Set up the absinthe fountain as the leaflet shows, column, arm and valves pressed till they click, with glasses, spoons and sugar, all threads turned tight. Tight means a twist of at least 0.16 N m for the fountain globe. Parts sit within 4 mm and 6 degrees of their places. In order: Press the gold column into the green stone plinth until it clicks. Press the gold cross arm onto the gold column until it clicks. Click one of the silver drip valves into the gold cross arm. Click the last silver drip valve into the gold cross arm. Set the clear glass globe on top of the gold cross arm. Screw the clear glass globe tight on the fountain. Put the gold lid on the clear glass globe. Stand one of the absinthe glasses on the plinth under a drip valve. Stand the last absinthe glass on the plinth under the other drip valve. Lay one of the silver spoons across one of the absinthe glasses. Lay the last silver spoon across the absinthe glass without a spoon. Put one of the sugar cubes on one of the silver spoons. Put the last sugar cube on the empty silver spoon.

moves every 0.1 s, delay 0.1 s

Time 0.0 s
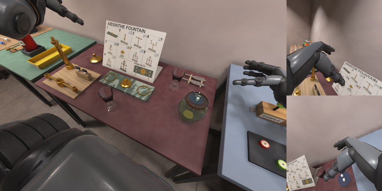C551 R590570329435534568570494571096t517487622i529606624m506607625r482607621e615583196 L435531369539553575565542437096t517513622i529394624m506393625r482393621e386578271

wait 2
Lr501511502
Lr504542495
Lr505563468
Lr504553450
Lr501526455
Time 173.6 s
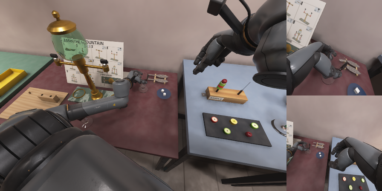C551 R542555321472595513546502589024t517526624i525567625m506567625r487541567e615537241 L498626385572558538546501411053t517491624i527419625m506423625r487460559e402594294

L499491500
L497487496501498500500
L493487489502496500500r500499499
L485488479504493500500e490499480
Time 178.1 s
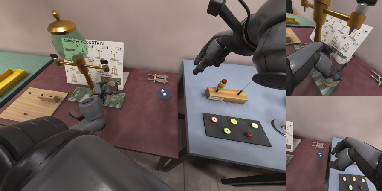C551 R542555321472595513546502589024t517526624i525567625m506567625r487541567e615537241 L453621359549560563578502438079t517501624i528406625m506406625r487460565e394590243

L483487480501499501500e508487463
L475488478503496503500e515488455
L467490479505494506500e518485455
L460493484506495509500e532496452
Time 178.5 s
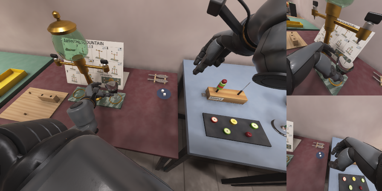C551 R542555321472595513546502589024t517526624i525567625m506567625r487541567e615537241 L445616351546560565579505440084t516503624i528403625m506403625r487460567e397584229

L456495489505497510500e552513452
L452497495503501510500e549517465
L449497502501506511500e525508485
L452497507499510509500e500499499
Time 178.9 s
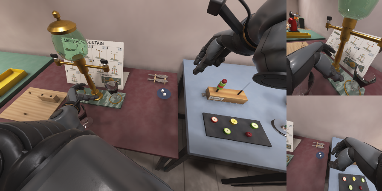C551 R542555321472595513546502589024t517526624i525567625m506567625r487541567e615537241 L426613346535562571580520443084t516503624i528403625m506403625r487460567e413585211

L459497509497512507500e487495507
L468497509496513505500e482493511
L475498508496513503500e481492512
L480498507495513502500e481492513
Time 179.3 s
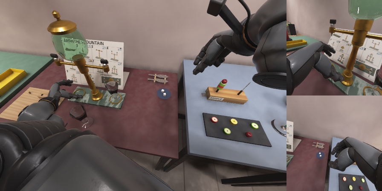C551 R542555321472595513546501589024t517526624i525567625m506567625r487541567e616537241 L408612349540568562566526429084t516503624i528403625m506403625r487460567e410583213

L483499506495514502500e481492514
L484499505494515501500e480490516
L486498503494516500500e480488518
L488497502494517500500e484496519
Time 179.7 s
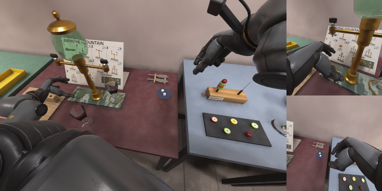C551 R542555321472595513546502589024t517526624i525567625m506567625r487541567e615537241 L400611351550573547549521416084t516503624i528403625m506403625r487460567e401579219

L490498499494517499500e491511521
L492498496494518498500e496521523
L495498492494518497500e500524523
L498498488494518497500e502523522
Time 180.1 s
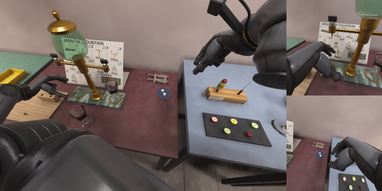C551 R542555321472595513546502589024t517526624i525567625m506567625r487541567e615537241 L396610350561575527526513404084t516503624i528403625m506403625r487460567e396582228

L501500481494518497500e504521518
L506502474494518497500e507518511
L511506466495516497500e508509498
L517509459496513498500e514508486
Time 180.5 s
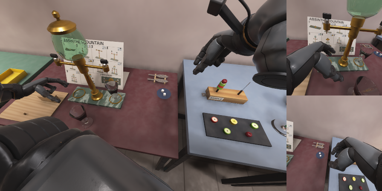C551 R542555321472595513546502589024t517526624i525567625m506567625r487541567e615537241 L397610341568573504501504400084t516503624i528403625m506403625r487460567e398591235

L518510460497510499500e520513483
L514508470498506499500e517510485
L509506483e510503490
hold
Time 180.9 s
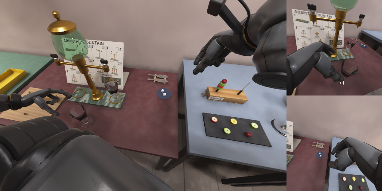C551 R542555321472595513546502589024t517526624i525567625m506567625r487541567e615537241 L403613326570571491486501401084t516503624i528403625m506403625r487460567e405595229

L501502499499500500500
L501501500
hold
hold
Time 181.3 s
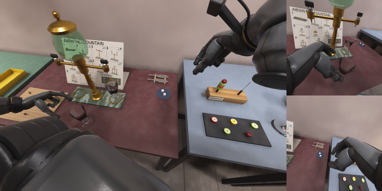C551 R542555321472595513546502589024t517526624i525567625m506567625r487541567e615537241 L404614324570571490486500401084t516503624i528403625m506403625r487460567e406595228

hold
L504503499
L509506498
L515511497
